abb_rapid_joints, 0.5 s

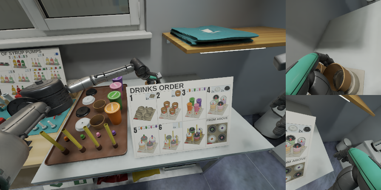R joints 77 77 -48 136 64 -102 76, 426 -284 235, 0 0 -100, 89 -46 0, 96, tips 15 -12 123, 21 106 124, 4 106 125, -13 107 122, -28 104 102. L joints 86 35 -79 79 67 -56 21, 654 111 92, 0 0 -100, -91 42 0, 65, tips 16 -7 124, 24 -88 125, 6 -87 125, -10 -41 64, -21 -39 58. Torso joints 223. Base. Camera 152 24 483, 73 23 -64, 27 -96 -4
T_ROB_R: MoveAbsJ [76.7,77.1,-48.2,136.0,63.8,-101.7,76.1], vmax, fine, tool0;
T_ROB_R: g_MoveTo 96.0;
T_ROB_R: Set_thumb [15.0,-12.0,123.1];
T_ROB_R: Set_index [21.1,105.6,124.2];
T_ROB_R: Set_middle [4.0,106.3,125.3];
T_ROB_R: Set_ring [-12.5,106.7,121.6];
T_ROB_R: Set_little [-28.1,104.4,102.2];
T_ROB_L: MoveAbsJ [85.6,35.5,-79.3,78.6,66.7,-55.7,20.9], vmax, fine, tool0;
T_ROB_L: g_MoveTo 65.3;
T_ROB_L: Set_thumb [15.8,-7.1,124.0];
T_ROB_L: Set_index [23.7,-87.6,125.1];
T_ROB_L: Set_middle [6.0,-87.3,125.2];
T_ROB_L: Set_ring [-9.6,-41.0,63.8];
T_ROB_L: Set_little [-20.8,-39.4,58.2];
Set_torso [222.9];
Set_base [0.0,0.0,0.0];

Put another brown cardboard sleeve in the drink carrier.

T_ROB_L: MoveAbsJ [84.6,36.1,-80.5,80.6,62.2,-54.0,23.5], vmax, fine, tool0;
T_ROB_L: g_MoveTo 61.4;
T_ROB_L: Set_thumb [15.8,-9.4,124.0];
T_ROB_L: Set_index [23.6,-86.4,125.2];
T_ROB_L: Set_middle [6.0,-85.4,125.0];
T_ROB_L: Set_ring [-9.6,-41.0,63.7];
T_ROB_L: Set_little [-20.5,-39.5,58.4];
Set_base [0.1,-0.1,0.0];
